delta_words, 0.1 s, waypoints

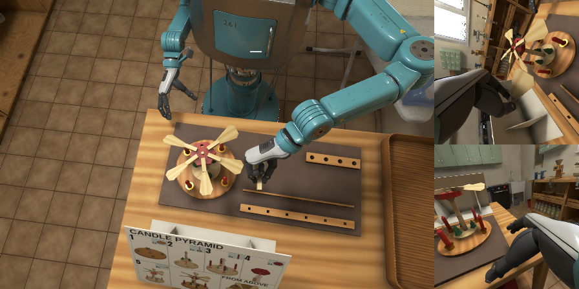R -154 948 475, 47 66 -59, -76 -4 -65, 96, tips 15 -12 123, 21 106 124, 4 106 125. L 88 770 172, 2 84 -53, 100 -2 -1, 1, tips 15 -34 124, 16 -56 125, 7 -44 63. Base. Camera 1034, -3 94 33, 100 3 0

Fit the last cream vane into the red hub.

R right 0 L left 68 up 19 away 43 ccw 1 close 1t501487496i502513495m500500501 B500500500
